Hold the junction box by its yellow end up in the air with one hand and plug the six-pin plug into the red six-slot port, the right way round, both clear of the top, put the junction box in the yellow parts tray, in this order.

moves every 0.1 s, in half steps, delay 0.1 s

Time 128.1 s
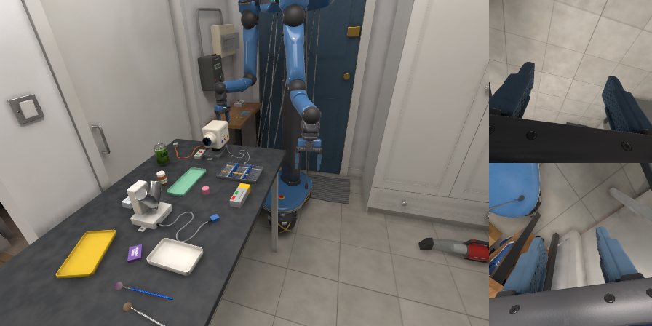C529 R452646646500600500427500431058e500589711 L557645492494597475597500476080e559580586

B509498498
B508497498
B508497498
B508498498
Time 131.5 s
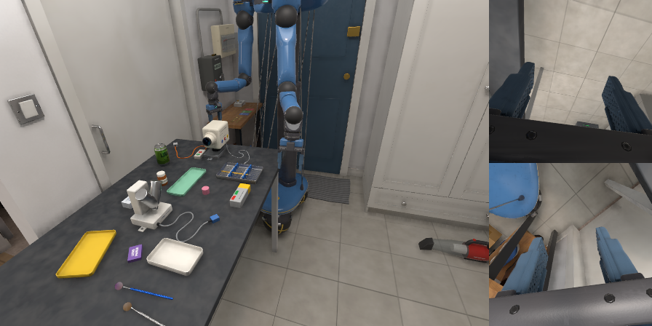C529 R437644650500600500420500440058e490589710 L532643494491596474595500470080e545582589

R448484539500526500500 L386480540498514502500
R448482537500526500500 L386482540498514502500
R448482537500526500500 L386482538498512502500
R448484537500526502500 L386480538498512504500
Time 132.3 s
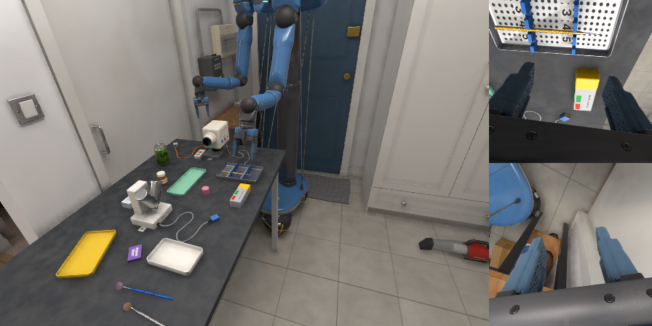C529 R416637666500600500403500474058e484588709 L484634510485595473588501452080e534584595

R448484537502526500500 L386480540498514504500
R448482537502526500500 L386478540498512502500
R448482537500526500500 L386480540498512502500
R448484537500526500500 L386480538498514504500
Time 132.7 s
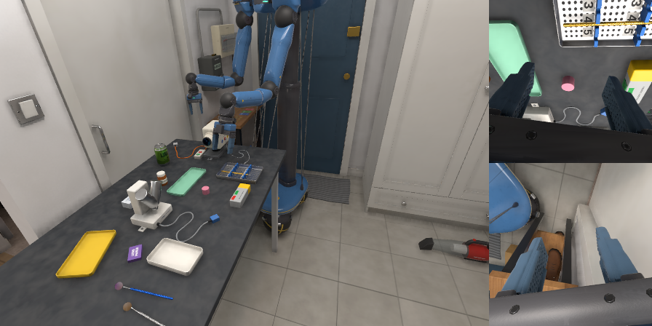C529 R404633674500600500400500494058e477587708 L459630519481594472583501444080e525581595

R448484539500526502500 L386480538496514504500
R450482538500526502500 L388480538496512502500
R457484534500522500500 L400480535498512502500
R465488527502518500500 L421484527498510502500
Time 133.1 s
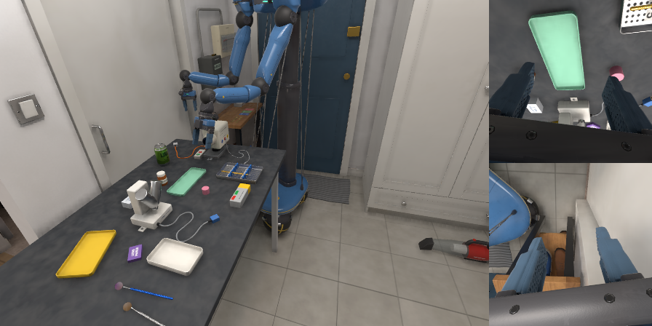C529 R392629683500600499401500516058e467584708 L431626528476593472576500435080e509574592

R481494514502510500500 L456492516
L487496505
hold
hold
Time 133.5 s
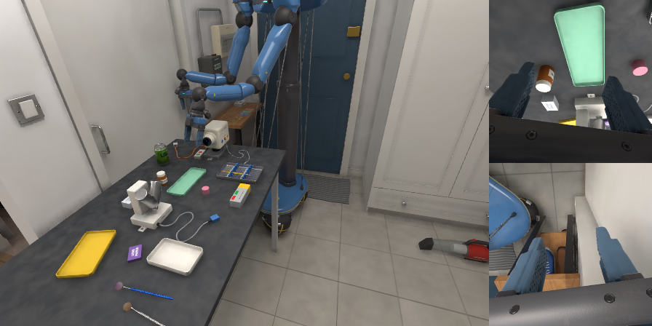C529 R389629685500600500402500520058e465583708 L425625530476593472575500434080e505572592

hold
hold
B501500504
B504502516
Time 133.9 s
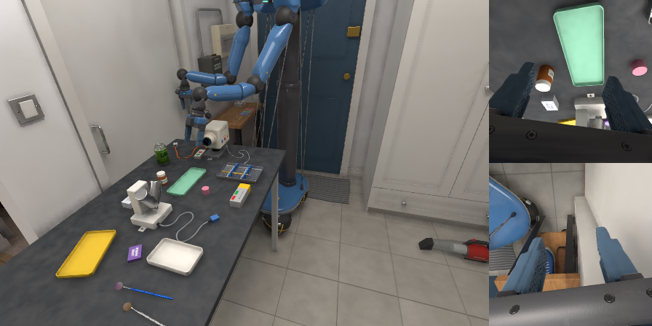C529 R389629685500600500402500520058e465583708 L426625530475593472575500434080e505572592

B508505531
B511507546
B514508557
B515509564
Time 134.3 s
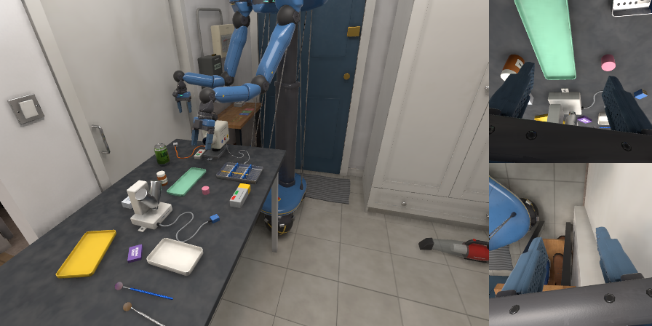C529 R387629660500600500400500507058e459583693 L444624511479593469583500445080e515572584

B516510567
B515510565
B513508558
B511507547
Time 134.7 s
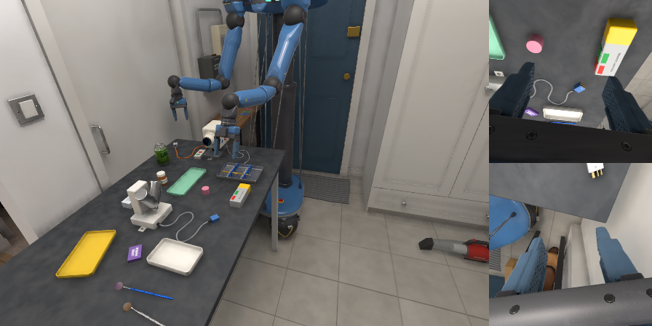C529 R390629627500600500401500489058e455583675 L472625490485593466592500460080e527572576

B508505533
B504502516
hold
hold
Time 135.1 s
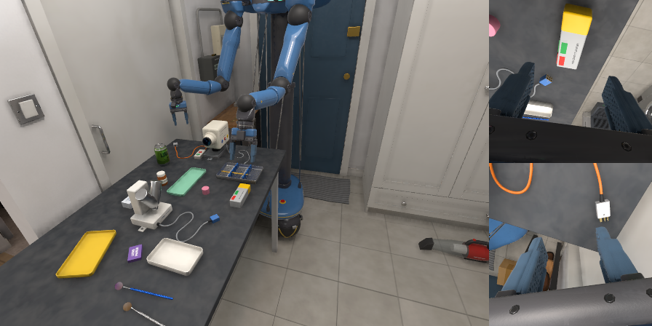C529 R393629612500600501402500481058e454583662 L486625482488593465595500467080e536572571

hold
hold
hold
hold
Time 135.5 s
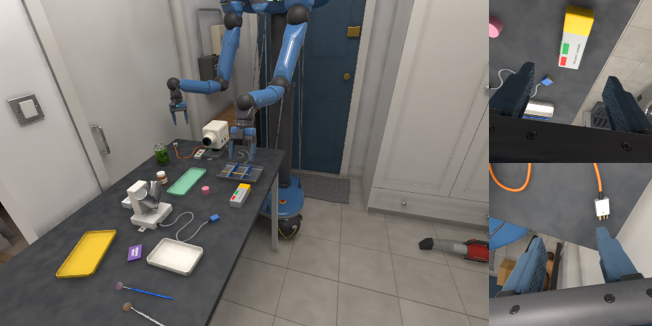C529 R393629613500600500402500481058e454583662 L486624483488593465595500467080e536572571

R500506500 L500506500
R499518502e500518500 L499518502e500518500
R501534503e500536500 L499534502e500536500
R500546500e500544500 L499546502e500544500
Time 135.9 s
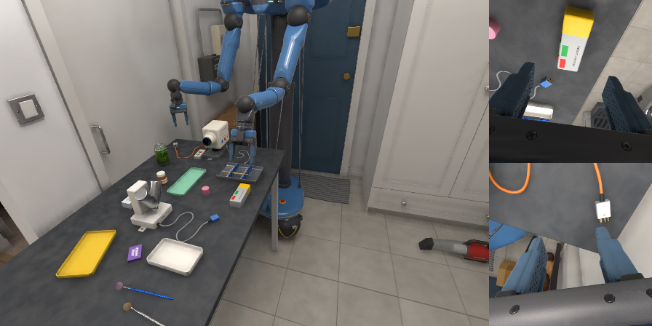C529 R393632613500600500402500481058e454585662 L486628483488593465595500467080e536574571

R500550500e500542500 L500550500e500542500
R500546500e500540500 L501546498e500540500
R500538500e500540500 L501538498e500540500
R500536500e500540500 L500536500e500540500
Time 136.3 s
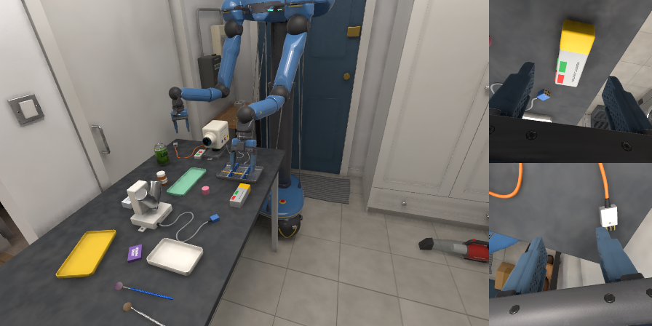C529 R393643613500600500402500481058e454594663 L486638483488593465595500467080e536583571

R502534501e500540500 L501534503e500540500
R500524500e498536499 L501522503e500538500
L500508500
R500500500
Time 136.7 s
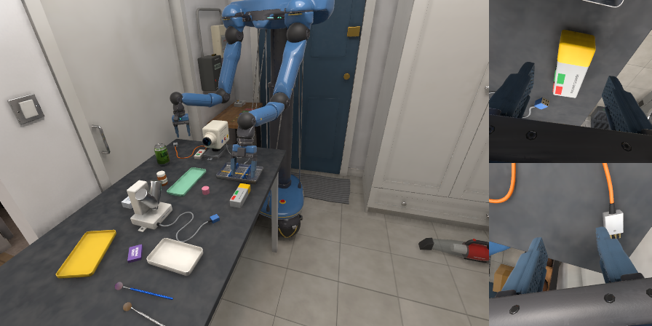C529 R393649613500600500402500481058e454603662 L486645483488593465595500467080e536592571

hold
hold
hold
E504500
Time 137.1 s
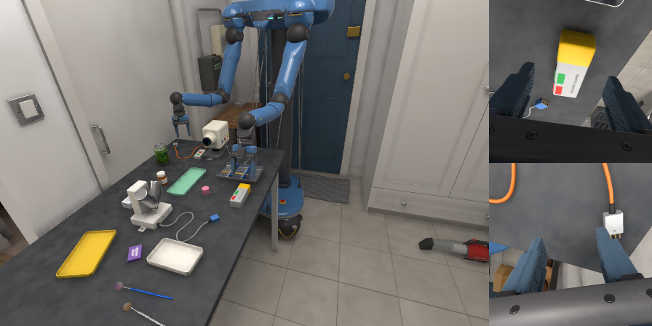C529 R393649613500600500402500481058e454603662 L486644483488593465595500467080e536592571

E524500
E555500
E585500
E601500
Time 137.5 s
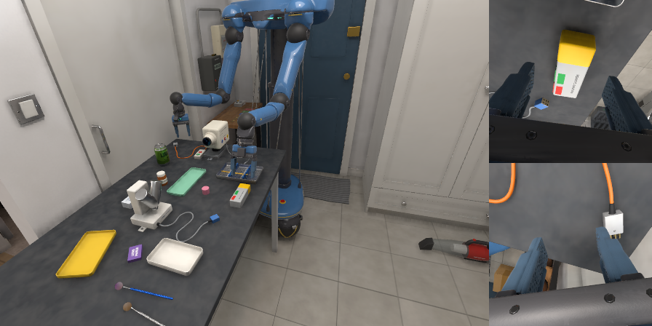C529 R393649613500600500402500481058e454603662 L486644483488593465595500467080e536592571

E596500
E571501
hold
hold
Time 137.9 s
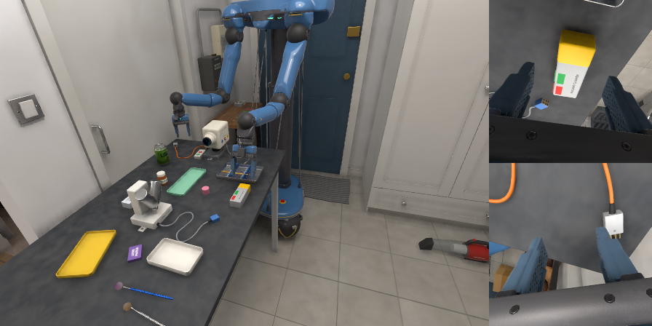C529 R393649613500600500402500481058e454603662 L486644483488593465595500467080e536592571

hold
hold
hold
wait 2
R471504498 L503500501
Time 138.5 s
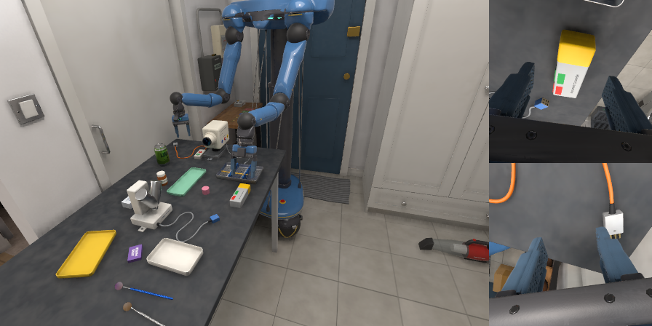C529 R393649613500600500402500481058e454603662 L486644483488593465595500467080e536592571

R443508494 L506500499
R430510492 L506500499
R436510494 L503500498
R461504497
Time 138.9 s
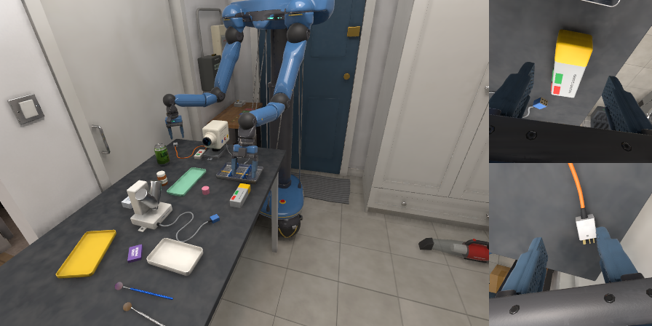C529 R381651611500600500402500481058e447600659 L487644483488593465595500467080e536592571

R488500500 L503500501
hold
hold
hold
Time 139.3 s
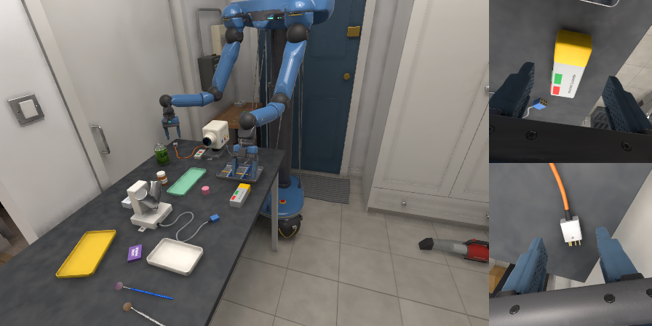C529 R378651611500600500402500481058e443598657 L487645483488593465595500467080e536593571

hold
R499522498500498500491 L496526493500500500491
R499542498500496500489 L495550487500500500490
R499542498 L496552486
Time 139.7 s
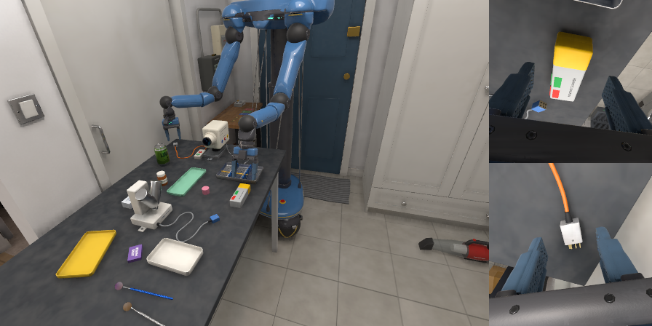C529 R378654611500600500402500480058e443598657 L487649482488593465595500467080e536592571

R499534498498498501500 L497542490
R499530503 L499536494
R500528504 L497530495
R501516502 L499518498
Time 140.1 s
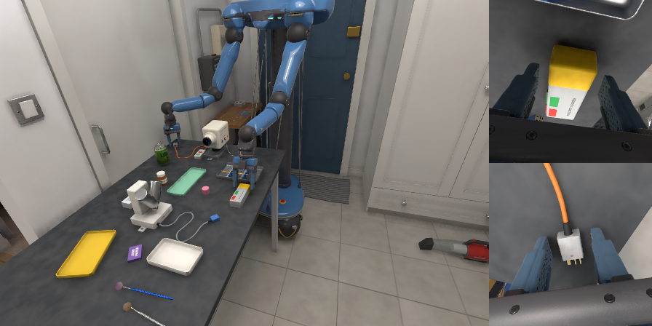C529 R377662611500600500402500479047e443598657 L486658480488593465595500467070e534589568

R500504500 L500506500
hold
R501498502500500500460 L500500500500498500460
R501498502500500500460 L500498500500498500460
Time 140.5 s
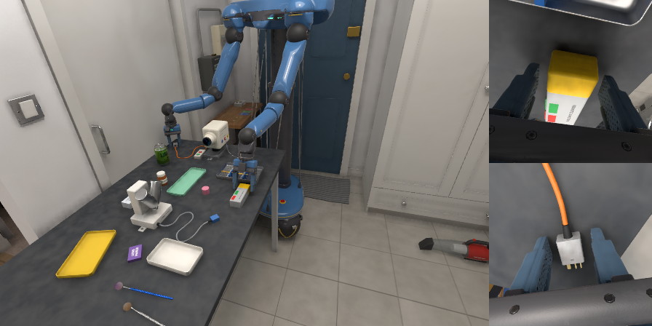C529 R377664611500600500402500479047e443597657 L486660479488593465595500468070e534589567

R500500500500500500460 L500498500500500500460
hold
L500500500500500500460
R500498500500500500468 L500498500498500501460
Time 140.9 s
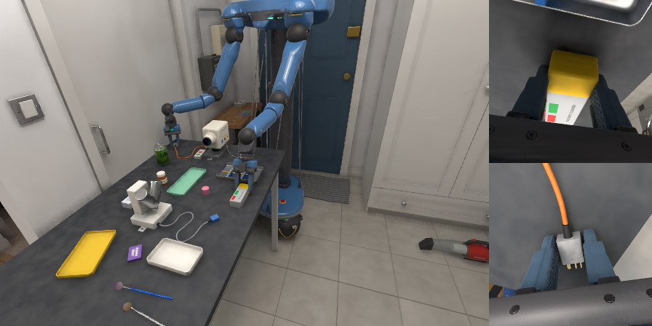C529 R377664611500600500402500479025e443597657 L486660479488593465595500468048e534588567

L500498500498500501490
L500498500500500500490
R501500502 L501500502500500500490
hold
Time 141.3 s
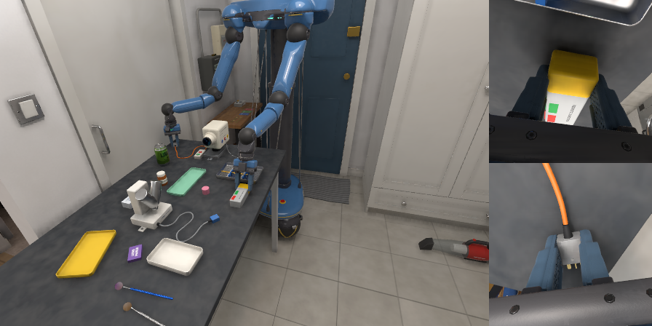C529 R377664611500600500402500479024e443597657 L486660479488593465595500468048e534589567

hold
hold
hold
L500498500
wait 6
R500476500 L500480500
R501450497500494500500 L498460501500502500500
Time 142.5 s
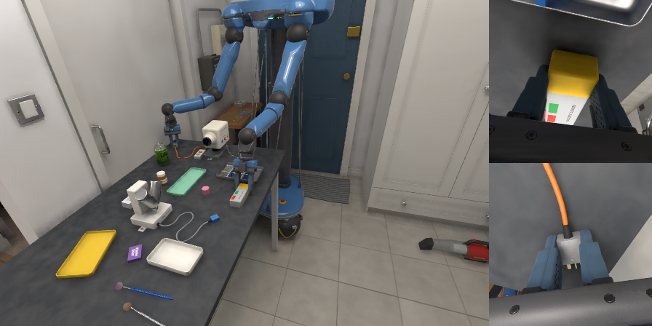C529 R377664611500600500402500479024e443598657 L486660479488593464595500468048e534589567

R504434486500472500500 L490446511502508499500
R507430477500448500500 L477440520503516498500
R509436472502436499500 L460440531504526495500
R508444470502432499500 L447442540506536494500
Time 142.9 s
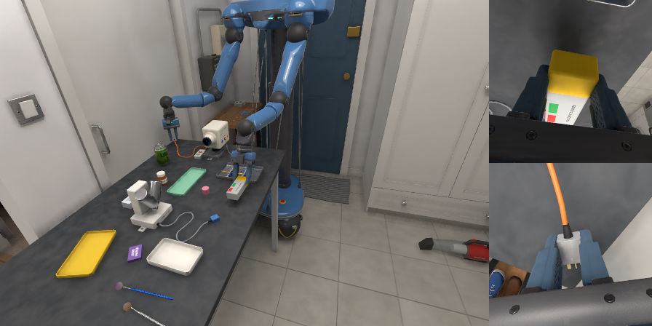C529 R378651609499600499409499459024e443597656 L483649482486593466592500462048e534590569

R507446468500430500500 L440444544506540494500
R510448469500430500500 L440446547505540497500
R511452468500432500500 L437450551503540498500
R515456466500432500500 L435456552503542498500
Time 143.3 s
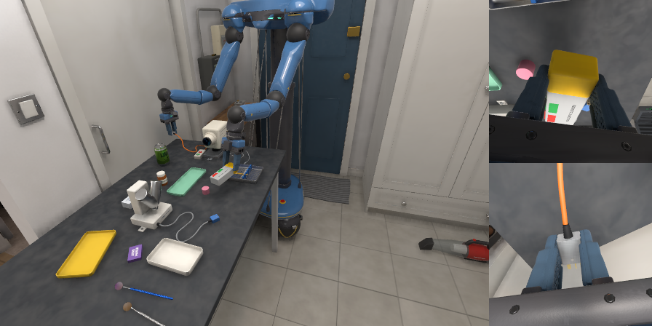C529 R380639602499600500442500418024e441595652 L471637491482595475578499437048e529588570

R517462462500430500500 L434462553504542500500
R518466459502430499500 L433470556504540500500
R520472458500430500500 L432476558503540501500
R523476456498430501500 L432480561502540503500
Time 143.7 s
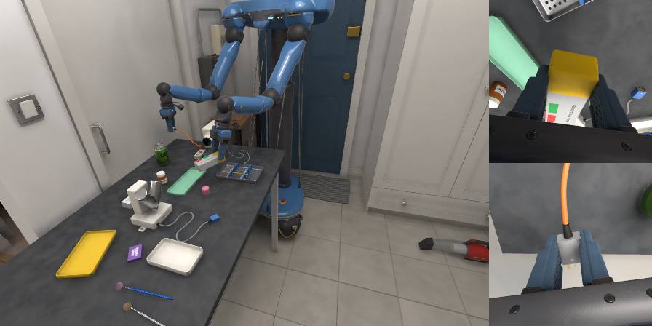C529 R384630593499600500492500400024e440592646 L456629503476596484554500416048e523586571

R526482454498432501500 L432484561500540504500
R530484452500432500500 L431484559500540504500
R532488451500432500500 L432486561500540504500
R533492450502430499500 L432486561500540507500
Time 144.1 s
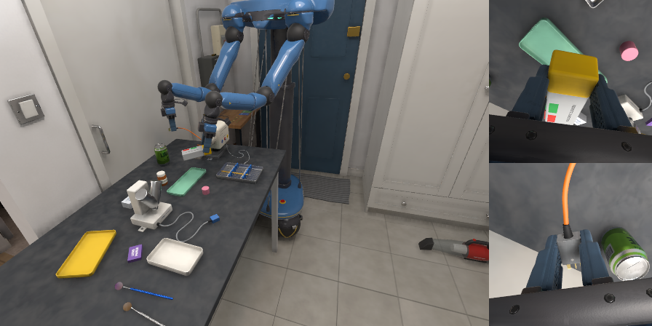C529 R389626583499600499544500410024e441589641 L441625516471595494526501403048e516583573

R532492448502430499500 L432486561500538507500
R532492448502432499500 L432486558500538507500
R533494446500432500500 L440488552498534508500
R532494444500434500500 L453490542498526508500
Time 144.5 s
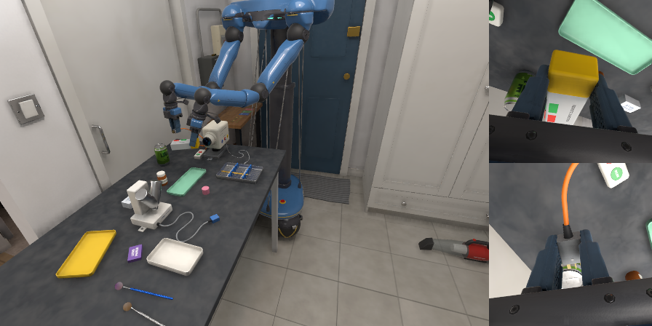C529 R396624571500600500583500445024e443586634 L425623529466594503495501400048e509578575

R522494443500450500500 L475494524500514504500
R509496444500468500500 L492494507501504502500
R502498452499484498500
R497498467
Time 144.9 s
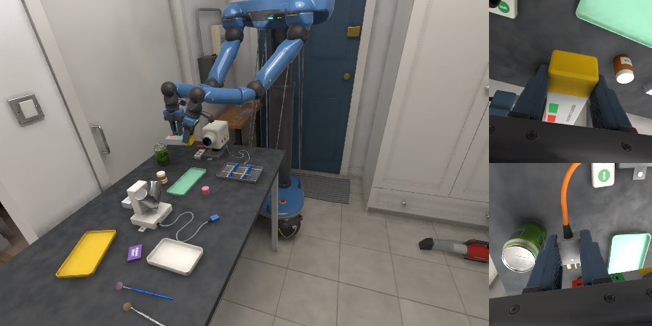C529 R401624559500600501598500481024e443579625 L418621535463593507483501401048e506576576

R497498483498500501500
hold
hold
hold
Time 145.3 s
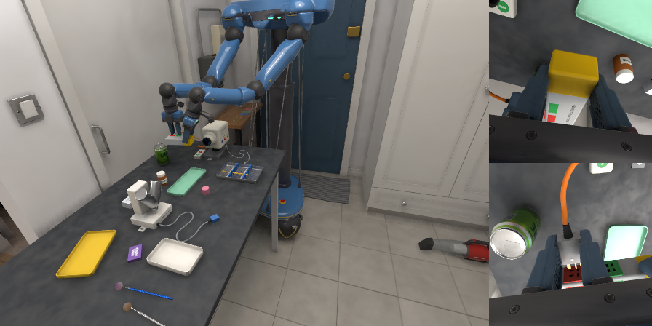C529 R401623554500600500598500483024e442575622 L418621535463593507483501401048e506576576

hold
R501496497
R500494493503500501500
R499494491
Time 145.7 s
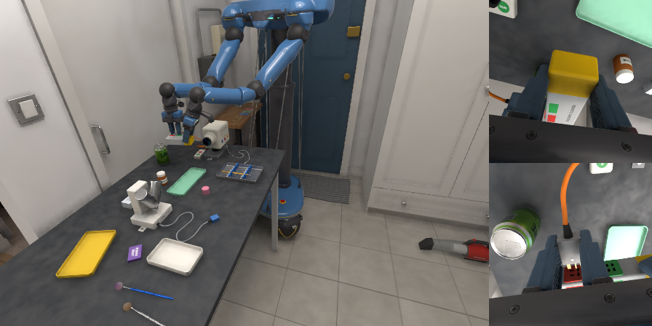C529 R401623554500600500598500482024e442575622 L419621535463593507483501401048e506576576

R500496493
R500498493 L501498502501502502500
R499498494 L502498503501504502500
R498498492 L502500503500504500500
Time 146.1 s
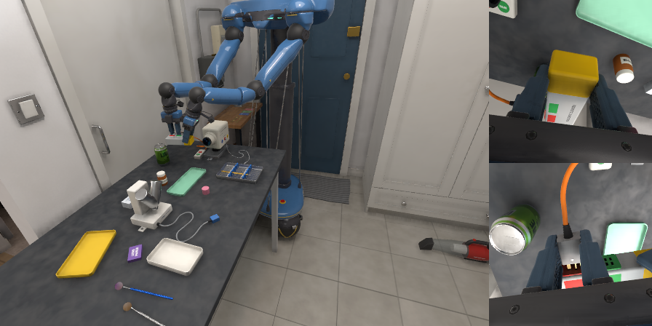C529 R401623552500600501598500483024e442572620 L418621535463593507483501402048e506576576

R498498489498500501500 L501500506
R497498490 L502498508502506499500
R499498494
hold
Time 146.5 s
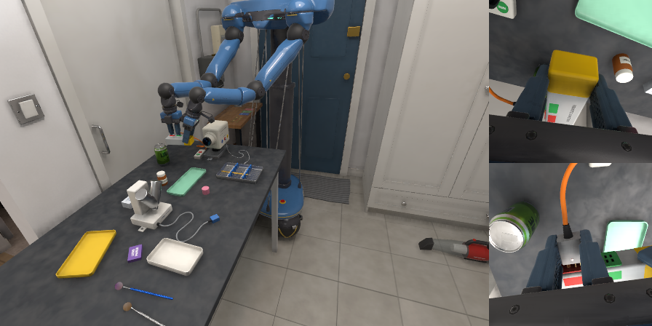C529 R400623551500600502599500483024e441570618 L419621535463593506483500402048e506576576

L501500509503506501500
hold
L501500509503508501500
R497496488496500500500 L504498514503518501500
R497496479 L507498519504530500500
R496496477 L505500520506530499500
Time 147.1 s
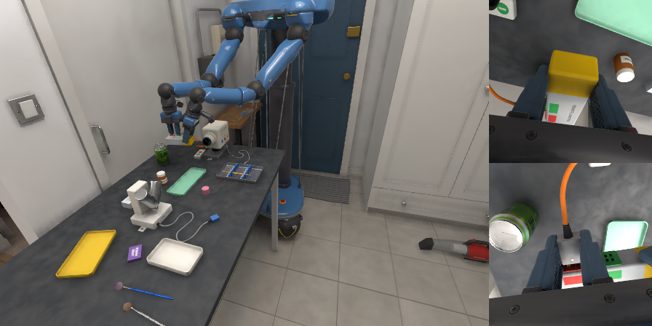C529 R400623550500600501598500483024e441570618 L419621535463593507480500402048e506576576

R498496480494500501500 L502500520506522499490
L500500521504516500490
R501494490 L499500522505512501490
R502494496497502502500 L496500516504498500490
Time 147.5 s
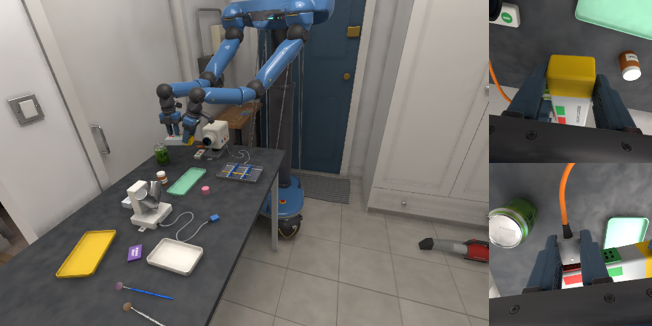C529 R400623549500600501599500483024e440568617 L420621535465593510472500404054e506575575

R504494500498502501500 L495500508503484501500
R505496501 L496502500503484501500
R504498502500500500500 L497502499500490500490
R502498503 L497500499500496500490
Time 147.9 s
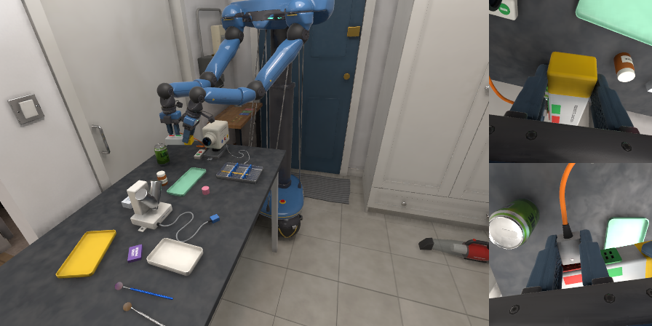C529 R400623550500600501598501482024e441569618 L419621535463593507482500402049e506576576

L499500498500498500490
L500500500500500500490
L500500500500500500490
hold
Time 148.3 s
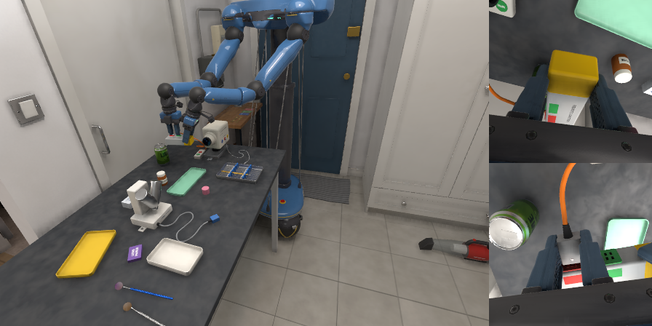C529 R400623550500600501598501482024e441569618 L419621535463593506484500401048e506576576

hold
R501498502
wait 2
R499498491497500499500 L504498511503522501500
R499498482496500500500 L508498521504542500500
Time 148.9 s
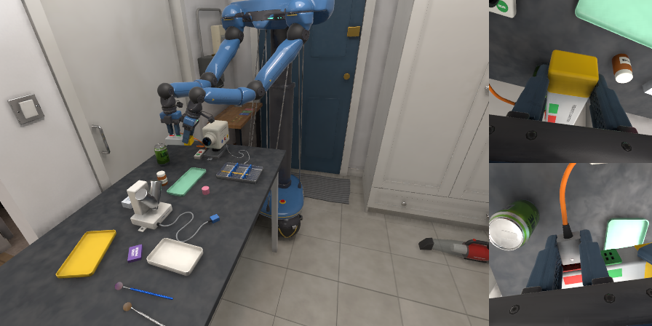C529 R400623550500600502598500482024e441569618 L419621535463593507482500402048e506576576

R495496480494500501500 L509500527506540499500
R499496482 L505500525506528499490
R500494484 L502500522504520500490
L499500522505510501490
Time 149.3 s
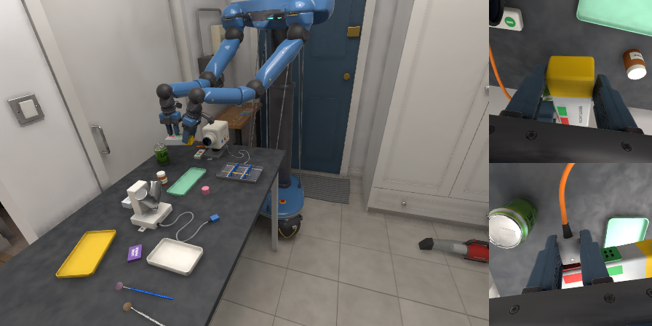C529 R400623549500600501599500483024e440568617 L420621535465593513466500406056e505574574

R503494494497502502500 L495500515505490501490
R505494501498502501500 L491500505503472501500
R506496503 L493500500500476500490
R505496504500502500500 L497502499500488500460
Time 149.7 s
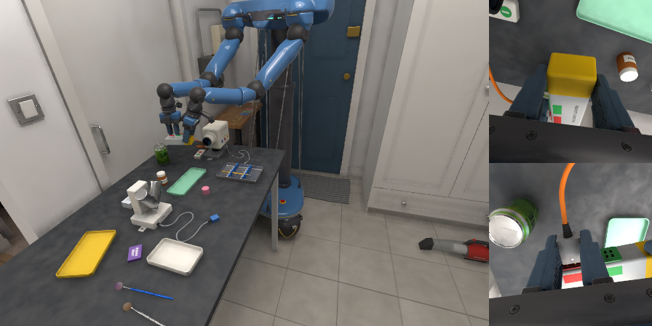C529 R400623549500600501599501483024e441568617 L419621535463593508480500402050e506576576

R503498505 L499500498500494500490
L499500498500498500490
R502498503 L498498497500498500490
hold
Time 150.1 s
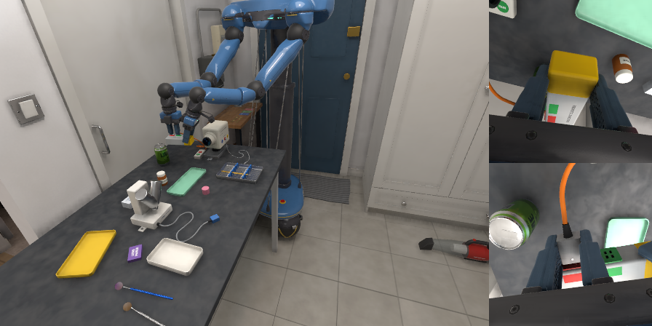C529 R400623550499600501598501482024e441569618 L419621535463593506483500401048e506576576

R502498503 L501498497
hold
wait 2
R499500491497498499500 L503500510503522501500
R496500481496498500500 L508500521504542500500
